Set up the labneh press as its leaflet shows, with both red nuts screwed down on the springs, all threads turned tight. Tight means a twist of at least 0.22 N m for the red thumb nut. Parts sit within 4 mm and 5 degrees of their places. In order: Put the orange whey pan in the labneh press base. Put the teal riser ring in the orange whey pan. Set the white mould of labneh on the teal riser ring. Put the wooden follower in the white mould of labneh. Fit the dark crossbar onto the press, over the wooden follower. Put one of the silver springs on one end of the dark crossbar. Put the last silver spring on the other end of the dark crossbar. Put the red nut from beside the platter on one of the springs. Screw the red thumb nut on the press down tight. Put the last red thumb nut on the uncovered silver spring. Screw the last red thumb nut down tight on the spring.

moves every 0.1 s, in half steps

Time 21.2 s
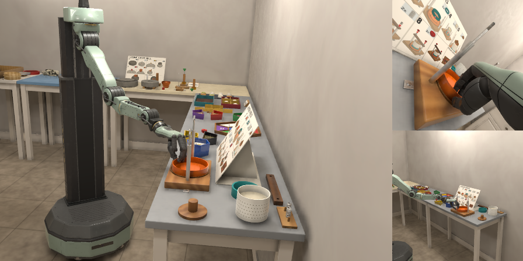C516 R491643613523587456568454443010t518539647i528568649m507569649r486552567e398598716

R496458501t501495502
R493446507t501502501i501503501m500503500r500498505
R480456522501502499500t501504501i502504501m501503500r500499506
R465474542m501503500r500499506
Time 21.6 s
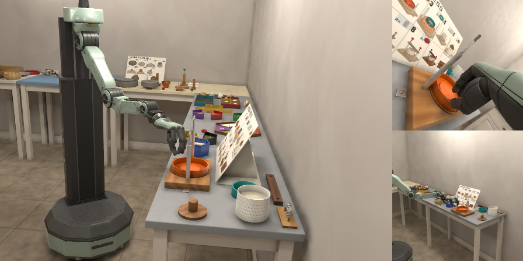C516 R489633615523587457567453442014t519537649i529570650m507571650r486550571e395602718

R456490553500502500500i502502500r501499506
R456498550r501499505
R459508544500498500500r501498505
R474508528r500499503
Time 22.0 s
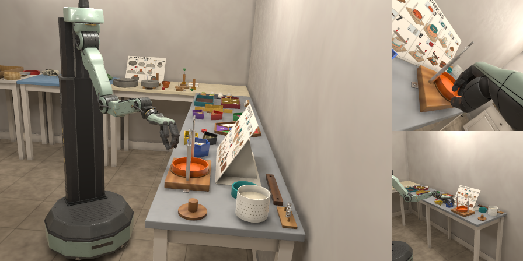C516 R480632626523587456567453443014t519539649i531572650m508572650r487549578e387613728

R490506512
R497502503
hold
R500500500
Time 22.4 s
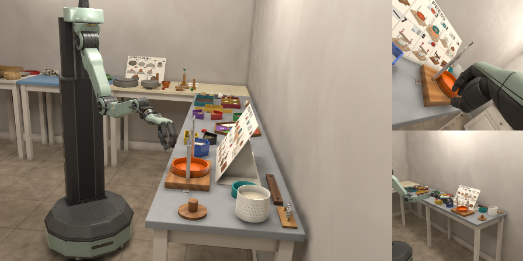C516 R478633628523587457567453443014t519539649i531572650m508572650r487548580e385615730

hold
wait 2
B500500494
B500500483
B500500469
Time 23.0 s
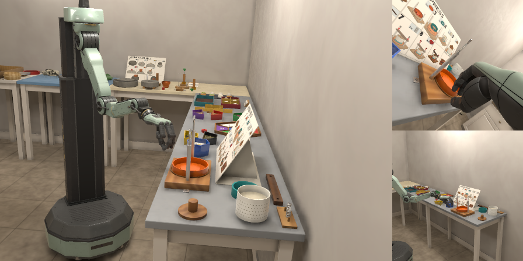C516 R475633625522587456566453441014t519539649i531572650m508572650r487548580e384615729

R496500496 B500500458
B500500450
B500500445
R499498501 B500500443
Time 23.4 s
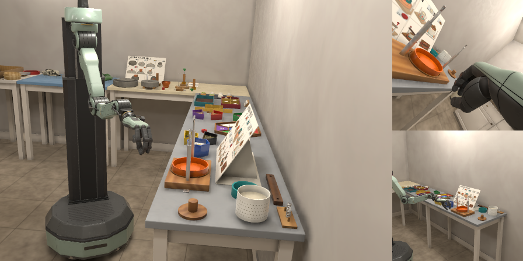C516 R448633606516587453557453432014t519539649i531572650m508572650r487548580e374615722

B500500445
B500500449
B500500456
B500500466
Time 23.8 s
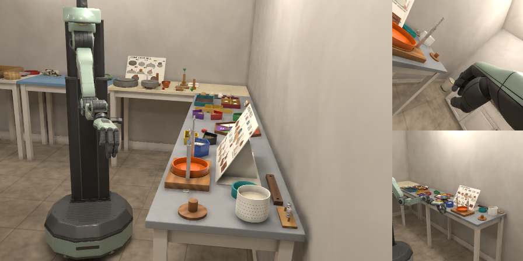C516 R417633590508587451545453424014t519539649i531572650m508572650r487548580e363615717

R503500500 B500500478
R504500502 B500500490
R504500502 B502500499
B505500501
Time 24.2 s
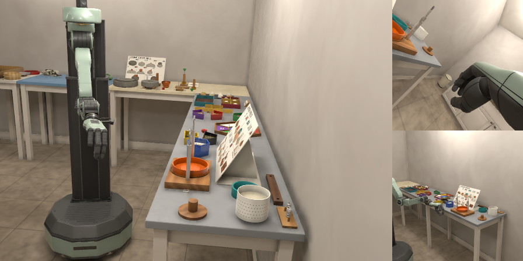C516 R409633587506587451542453422014t519539649i531572650m508572650r487548580e360615716

B509500501
B513500500
B517500500
B520500500
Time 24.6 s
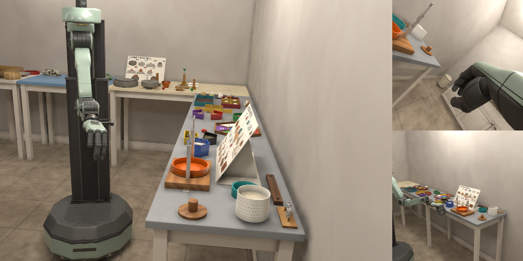C516 R410633582506587451542453422014t519539649i531572650m508572650r487548580e361615710

B523500500
B527500500
B531500500
B534500500
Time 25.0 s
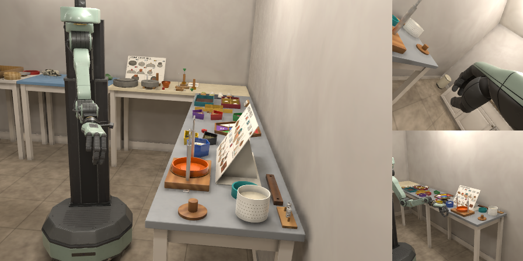C516 R412633570506587451542453422014t519539649i531572650m508572650r487548580e363615699

B537500500
B541500500
B544500500
B546500500
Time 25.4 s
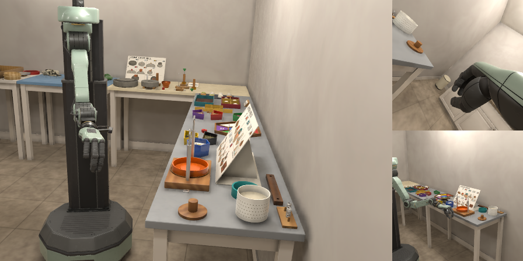C516 R415633552506587451542453422014t519539649i531572650m508572650r487548580e366615681

B549500500
B552500499
B554500499
B555500500
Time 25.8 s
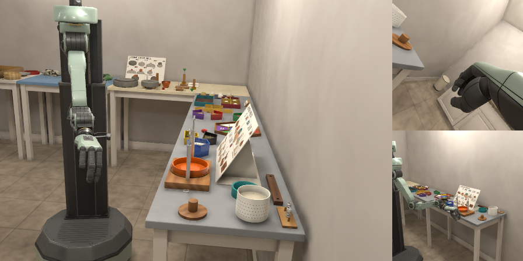C516 R418633530506587451542453422014t519539649i531572650m508572650r487548580e369615658

B557500500
B560500500
B561500499
B563500499
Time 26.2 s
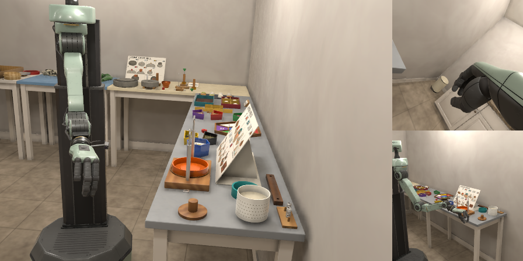C516 R422633503506587451542453422014t519539649i531572650m508572650r487548580e373615632

B564500500
B565500500
B565500500
B566500499
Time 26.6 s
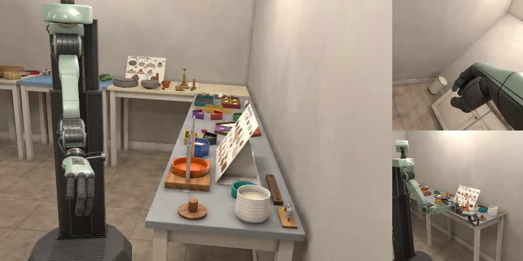C516 R427633475506587451542453422014t519539649i531572650m508572650r487548580e378615603

B566500499
B566500500
B566500500
B566500500
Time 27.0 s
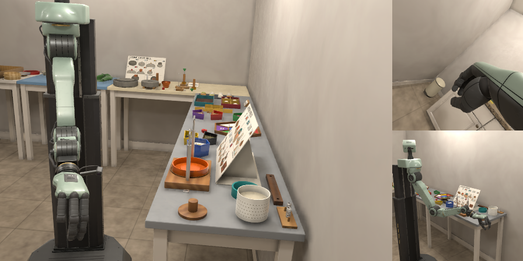C516 R431633445506587451542453422014t519539649i531572650m508572650r487548580e382615574

B565500499
B564500499
B563500500
B561500500
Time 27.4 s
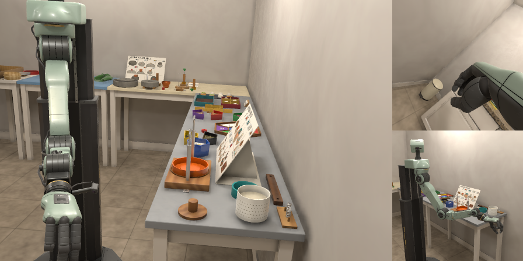C516 R435633416506587451542453422014t519539649i531572650m508572650r487548580e387615545

B560500500
B559500499
B557500499
B554500500
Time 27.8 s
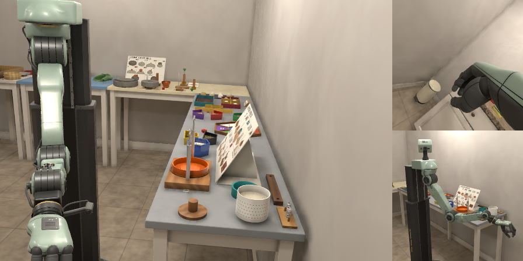C516 R439633390506587451541453422014t519539649i531572650m508572650r487548580e390615519

B552500500
B550500500
B547500500
B545500500
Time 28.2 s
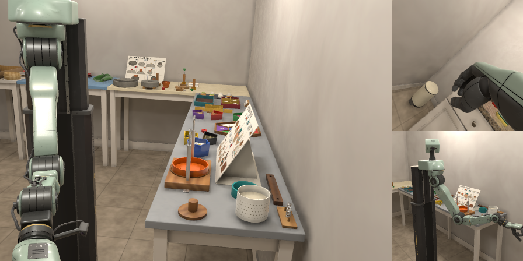C516 R442633368506587451541453422014t519539649i531572650m508572650r487548580e394615497

B542500499
B539500499
B535500500
B532500500
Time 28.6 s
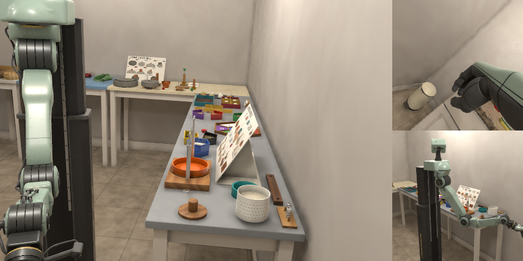C516 R445633350506587451541453422014t519539649i531572650m508572650r487548580e396615479

B529500500
B525500500
B521500500
B518500500
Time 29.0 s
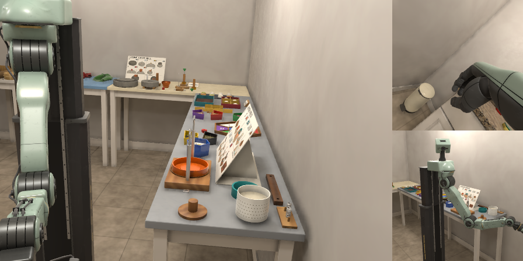C516 R447633339506587451541453422014t519539649i531572650m508572650r487548580e398615468

B515500500
B511500500
B507500500
hold
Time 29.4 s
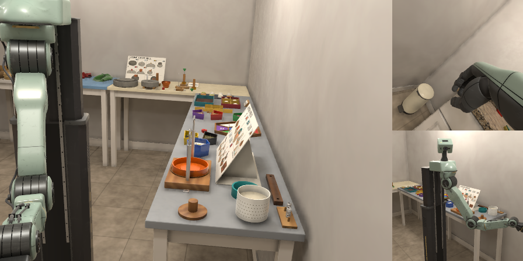C516 R447633334506587451541453422014t519539649i531572650m508572650r487548580e399615463

B500500503
B500500509
B500500518
B500500526
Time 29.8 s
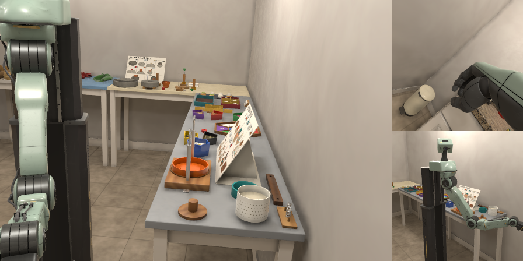C516 R453633336507587451543453423014t519539649i531572650m508572650r487548580e401615463

R504500502 B500500533
B500500539
B500500545
R501500501 B500500551
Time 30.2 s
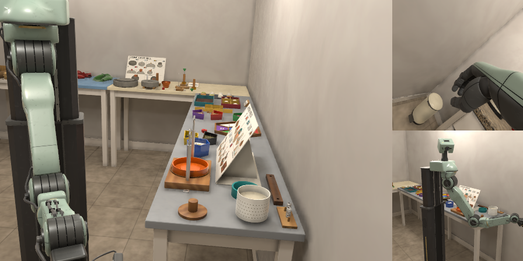C516 R476633347513587452552453429014t519539649i531572650m508572650r487548580e410615467

B500500555
B500500559
B500500562
B500500564
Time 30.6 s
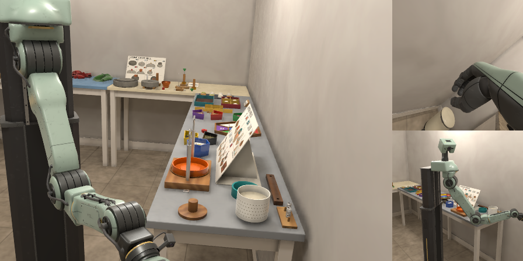C516 R510633368521587455564453439014t519539649i531572650m508572650r487548580e422615474

R500500500 B500500565
R501500501500498500500 B500500566
B500500565
B500500563
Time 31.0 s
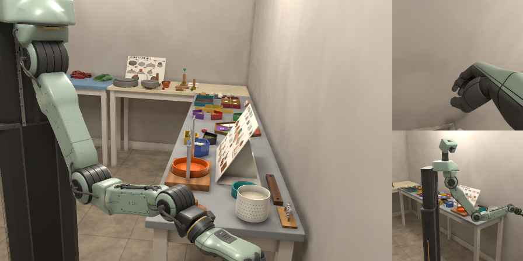C516 R542633399530587461576453454014t519539649i531572650m508572650r487548580e434615485

R499498499 B500500560
B500500557
B500500553
B500500547
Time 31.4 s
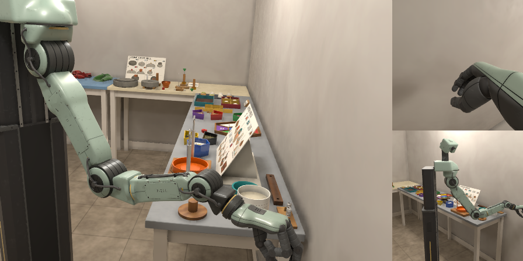C516 R564633430536587467583453469014t519539649i531572650m508572650r487548580e442615496

R499500499 B500500541
B500500535
B500500528
B500500521
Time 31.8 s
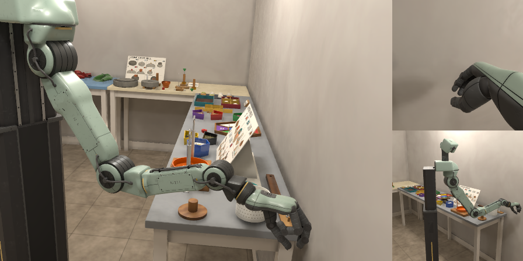C516 R574633452540587471586453478014t519539649i531572650m508572650r487548580e447615503

R499500499 B500500513
R499500496500502500500 B500500506
hold
hold
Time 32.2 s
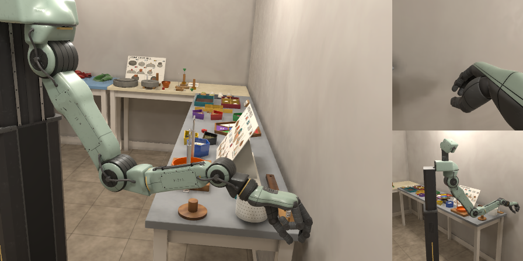C516 R576633456540587472586453479014t519539649i531572650m508572650r487548580e447615505

R491494517496492498500
R479486536492482500500
R473482553489474500500
R470478564487468498500
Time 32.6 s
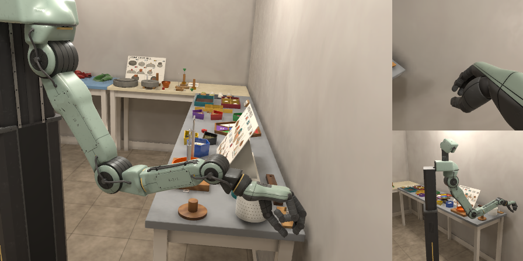C516 R573630463544585472587452493014t519539649i531572650m508572650r487548580e443618507

R469478569486466500500
R470476573486466500500
R473476576486466500500
R474474577487466498500
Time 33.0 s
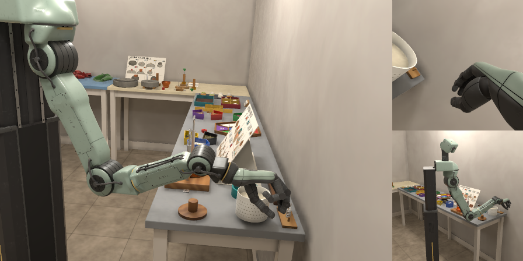C516 R566625479552581474585452520014t519539649i531572650m508572650r487548580e436622511

R474474580487466498500
R475474581486464500500
R478474581487464501500
R478474584489466500500
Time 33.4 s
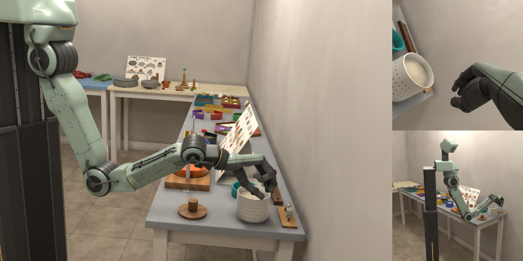C516 R561619497559578480576455547014t519539649i531572650m508572650r487548580e433624514

R478474587489466500500
R479474589487464501500
R482476586487464501500
R484478582489464500500
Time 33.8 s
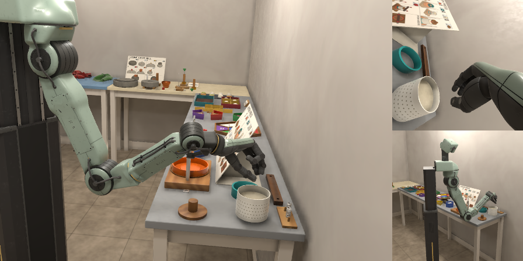C516 R556613517563576488561461569014t519539649i531572650m508572650r487548580e433624517

R485482577487464498500
R487486573487464498500
R490492568489466500500
R491498563487466501500
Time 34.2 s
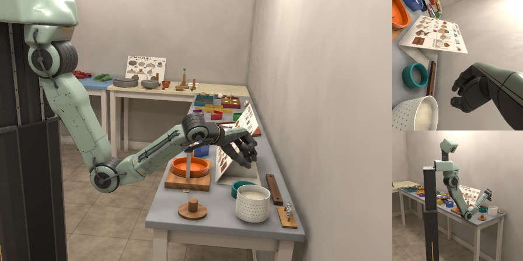C516 R553610534567575497539468586014t519539649i531572650m508572650r487548580e437623519

R491504558487466501500
R494510552489466500500
R497518544489466500500
R499522540487464498500
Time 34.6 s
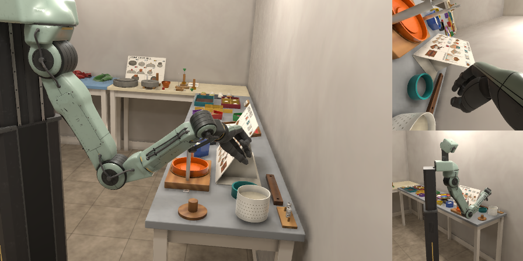C516 R552612546566575507515478596014t519539649i531572650m508572650r487548580e442620520

R502528534487464498500
R505536526486466500500
R507542519487468501500
R508546517489468500500
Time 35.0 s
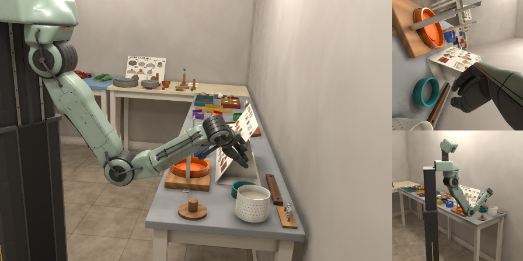C516 R553620552564575516489488599014t519539649i531572650m508572650r487548580e448617521

R507542516490472498500
R505534511492478500500
R503520506494488500500
R501508501497496500500
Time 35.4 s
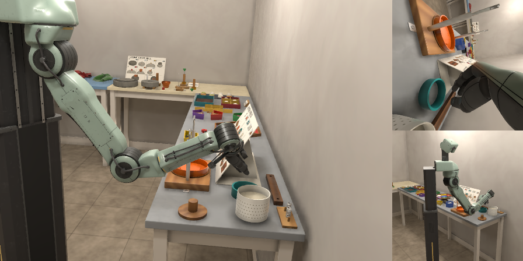C516 R554628555561576522472494596014t519539649i531572650m508572650r487548580e452614521

hold
hold
hold
R501510510497494500500
R501522518492488500500
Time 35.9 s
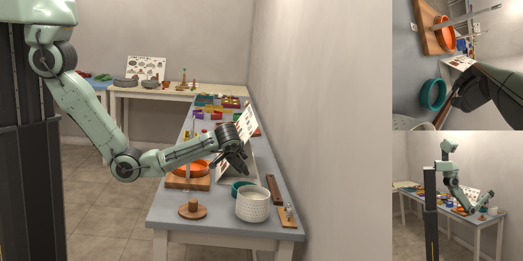C516 R554629556561576523470496595014t519539649i531572650m508572650r487548580e452614522

R504532518492484500500
R507538516496482501500
R510542510497488500500
R510540504499494499500
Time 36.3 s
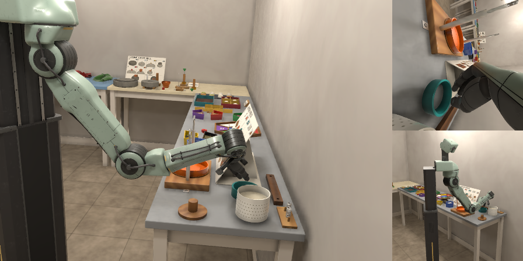C516 R556637560558577526459500591014t519539649i531572650m508572650r487548580e456612523

R506526503
R501510501
R500502500
hold
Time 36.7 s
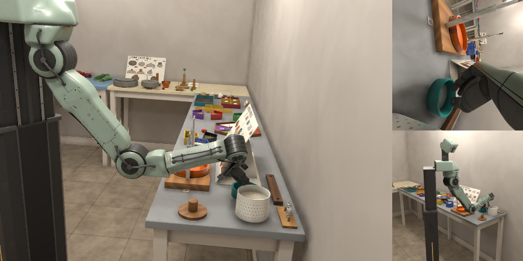C516 R556641560558577526458500591014t519539649i531572650m508572650r487548580e456612523

hold
Rt500499500i500503501
Rt500488502i499516503m499492493
R500500500t500469503i495534503m499479471
Rt501458500i492543499m500480453
Rt501461497i493534496m501491453
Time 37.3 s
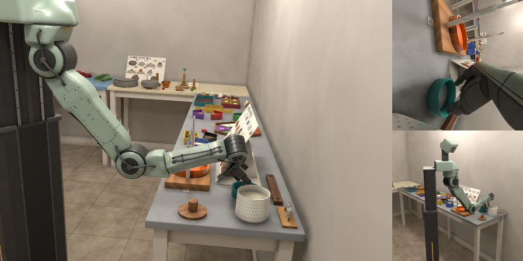C516 R556641560558577526458500591048t519512652i526606653m507552620r487548580e456612523

Rt500475496i493520495m501499473
Rt500488497i496508497
Rm500501495
hold
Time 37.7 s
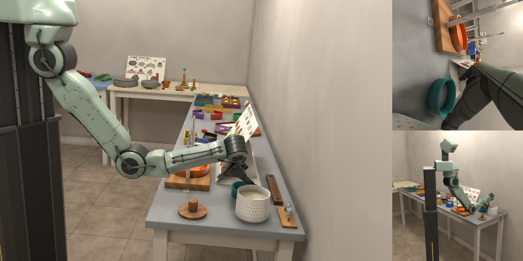C516 R556641560558577526458500591082t519487647i520625648m508551592r487548580e456612523

hold
hold
R504518502
R507534504
